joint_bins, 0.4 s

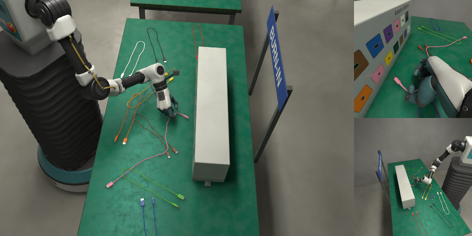R joints -11 32 81 -12 -91 163, 241 -597 32, 27 -47 -84, -86 -51 0, 14, tips 17 27 107, 18 68 108, 6 44 75, -10 40 66, -21 39 60. Torso joints 439. Base. Camera -530 -1156 1344, 47 34 -82, 62 -79 3

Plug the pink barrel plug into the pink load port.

159 127 73 123 157 124 37 128 128 128 128 128 128 128 128 128 128 128 128 128 128 128 128 128 128 128
